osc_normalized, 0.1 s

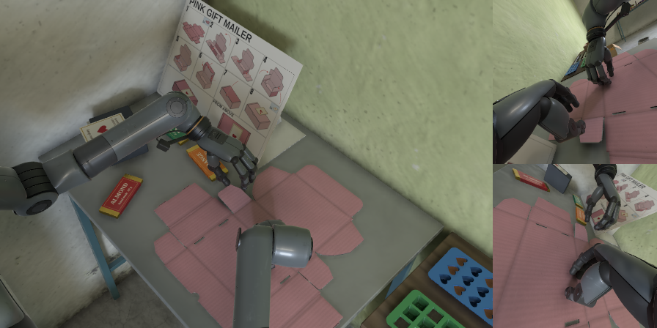R 575 -90 18, 0 -2 -100, 50 87 -2, 25, tips 16 26 123, 25 67 123, 6 68 124, -15 70 121. L 641 90 66, 4 -31 -95, -41 86 -29, 31, tips 20 -29 122, 26 -76 125, 6 -76 124, -15 -76 121. Base. Camera 138 -507 1024, 44 49 -75, 74 -67 0

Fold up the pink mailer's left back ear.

[0.000, 0.000, 0.000, 0.000, 0.000, 0.000, 0.51, 0.000, -0.011, 0.000, 0.000, 0.000, 0.000, 0.000, 0.000, 0.000, 0.000, 0.000, 0.000, 0.003, 0.026, -0.041, -0.035, -0.069, 0.014, 0.17, -0.004, 0.016, 0.005, 0.000, 0.000, 0.000, 0.000, 0.000, 0.000, 0.000, 0.000, 0.000, 0.000, 0.000, 0.000]
